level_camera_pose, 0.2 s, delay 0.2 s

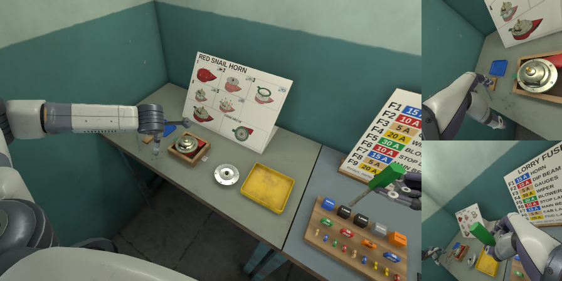R 374 384 219, -83 31 46, 48 0 88, 11, tips 15 28 124, 15 64 125, 7 45 63, -10 43 56, -22 42 51. L -202 544 488, -20 98 -4, 19 0 -98, 90, tips 15 6 124, 24 -97 126, 6 -100 126, -10 -40 66, -21 -39 59. Base. Head 24 48. Camera 645, 0 74 67, 100 0 0
R594596305417531546548500588011t500500500i500500500m500500500r500500500l500500500 L450636372480598496519500402090t500500500i500500500m500500500r500500500l500500500 B500500500 E500500

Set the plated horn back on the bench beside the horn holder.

R594596305417531546548500588000t501512497i502488497 L465632376492600499507500400078t500495501i500504500m500507500l499500499 E499500
